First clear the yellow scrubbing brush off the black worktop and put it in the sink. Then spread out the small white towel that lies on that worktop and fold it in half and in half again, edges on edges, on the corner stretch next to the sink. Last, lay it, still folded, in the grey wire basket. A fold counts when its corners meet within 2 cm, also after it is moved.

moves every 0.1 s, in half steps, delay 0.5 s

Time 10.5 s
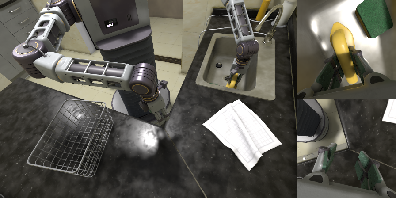C552 R490637331512599507552500415059e386570357 L606690415500600500413500550024e587579499

hold
L498494501
R497494502 L497492499
R495494503
hold
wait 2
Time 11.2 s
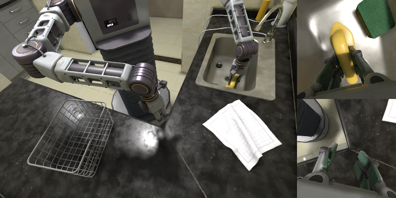C552 R490637332512599508553500415059e387570357 L606691415500600500413500550024e587579499

L498498501
L498502501
L498506501
L498506501
L498506501
L498506501
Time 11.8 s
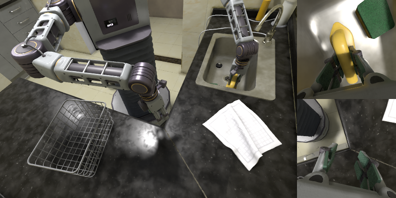C552 R489637332512599507553500415059e386570357 L606690415500600499413500550024e587579499

L498494501
hold
hold
hold
hold
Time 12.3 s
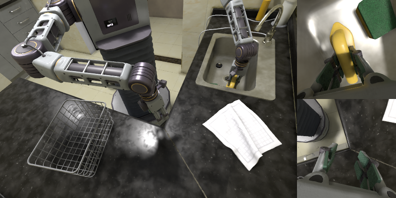C552 R489637332512599507553500415059e386570357 L606692415500600500413500550024e587580498

hold
L498496501500500500526
hold
hold
hold
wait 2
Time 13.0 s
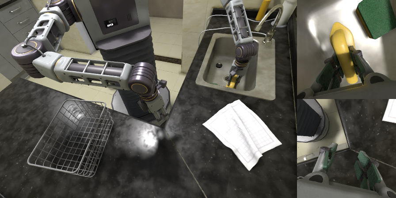C552 R489637332512599508553500415059e386570357 L606692415500600500413500550024e587580498

L498488501
L498474501
L498448501
L496418501502502499500
L493396497502504499500
L492386491500506500500
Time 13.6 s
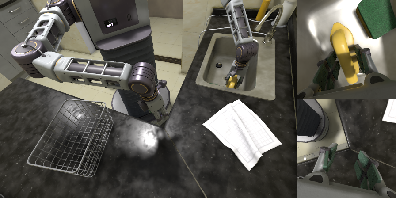C552 R489637332512599507553500415059e386570357 L606692415500600500413500550050e587580499

L490384488500508500500
L486386483500510500500
L479398471501512502500
L467422453501514502500
L455448431501514502503
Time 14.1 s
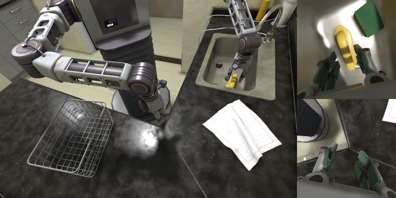C552 R489637332512599508553500415059e386570357 L605674414500600500414500551050e586574505

L444472415500514500500
L441486405500514500500e507518405
L436490401500514500500
L436488401500514500500
L437490403499514498500
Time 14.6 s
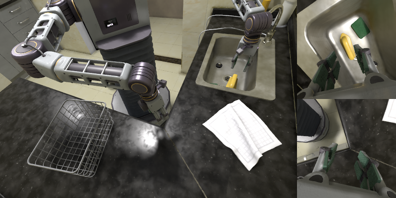C552 R489637332512599507553500415059e386570357 L600650406500600499420500560050e587572502

L438490402499514498503
L437492403500512500500e478510397
L437492403500512500504
L437490403499514498500
L437488403497514499500
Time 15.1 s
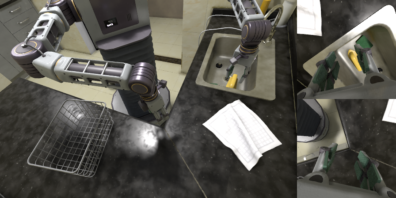C552 R489637332512599508553500415059e386570357 L585647381499600500428499569053e587577479

L438490404497514499500
L439490406499514498500
L440490408499514498500
L449490421497510499503e439496413
L461492444497508499500
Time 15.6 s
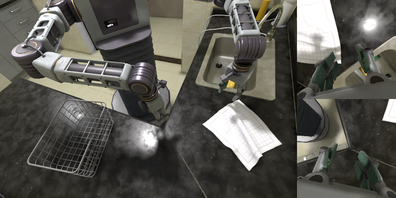C552 R489637332512599507553500415059e386570357 L569646355500600501437499578057e579579453

L478494469
L491496489
L499496498
hold
hold
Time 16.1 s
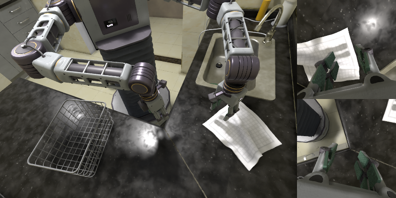C552 R489637332512599508553500415059e386570357 L555645332500600501446499584060e565579431

hold
hold
hold
hold
L499498503
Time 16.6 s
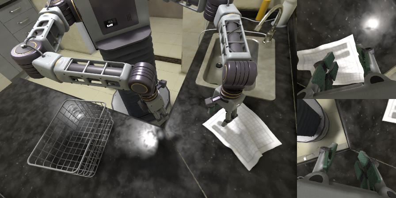C552 R489637332512599508553500415059e386570357 L553644329500600500447500585060e564579430

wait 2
L498496504
hold
L498498501500500500494
L498504501
L498516501500500500482
L500534500
L502550499500500500484
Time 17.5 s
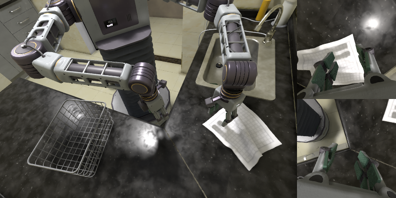C552 R489637332512599508553500415059e386570357 L553645329500600500447500585060e564579430

L502552499
L500546500
L500532500
L498522501
L498510501
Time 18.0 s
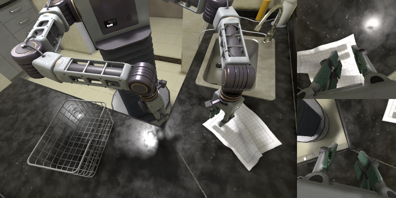C552 R489637332512599507553500415059e386570357 L554652329500600500447500585031e562583429

L497506502
L498500501
hold
hold
L495496503
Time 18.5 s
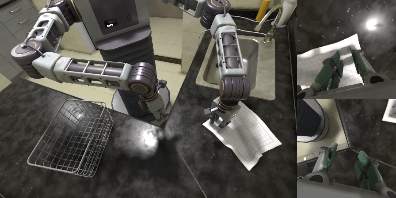C552 R489637332512599507553500415059e386570357 L554661329500600500447500585030e560586428

L490498507
L475498514
L463498520e505498504
L449498524
L444498527
L450498523
